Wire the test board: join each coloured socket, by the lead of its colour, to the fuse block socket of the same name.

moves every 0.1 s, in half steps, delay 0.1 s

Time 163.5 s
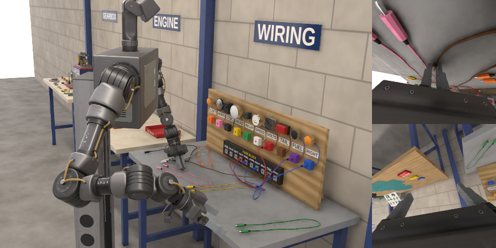C516 R533658540582557512485500599110e419635546 L501711783533577445586500551011e457597822

L520450491500494500500
L542440481498488499500
L561440469496484500500
L583444459497478498500
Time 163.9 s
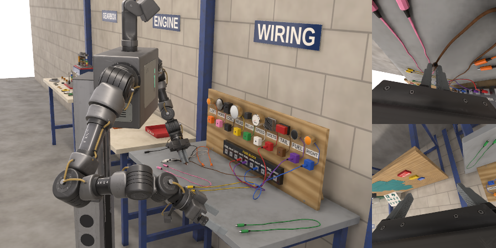C516 R533658540582557512485500599110e419635546 L507701780536576446583500556011e460589824

L598448454497474498500
L603452452497472498500
L609452451497470498500
L604454450497470498500
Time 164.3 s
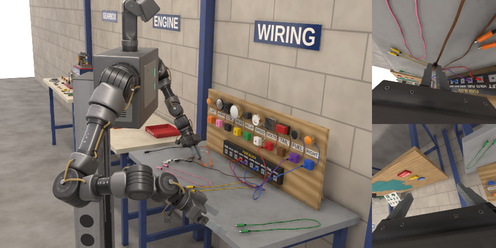C516 R533658540582557512485500599110e419635546 L525691771546575452572501570011e464586825

L606454451498468496500
L606456451499466497500
L602456449498466499500
L602456447498464499500
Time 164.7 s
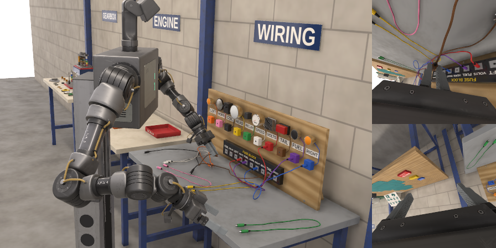C516 R533658540582557512485500599110e419635546 L546683761557573462555501584011e466595822

L598456445498462499500
L590458440500460500500
L579460433500460500500
L566464428500458500500
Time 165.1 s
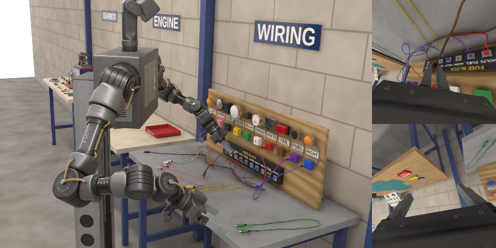C516 R533658540582557512485500599110e419635546 L565674750565573477531502595011e474611814

L559466425502458501500
L558468427502456501500
L559472433502456501500
L563476437501456503500e593580337
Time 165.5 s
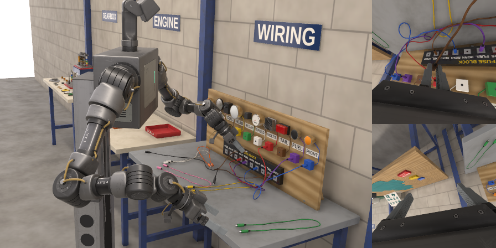C516 R533658540582557512485500599110e419635546 L577668736568573497503501600011e490627797

L567478442501456503500e577580308
L568486445501456505500e565556322
L567494449500456507500e566514367
L569498459501460505500e580474417
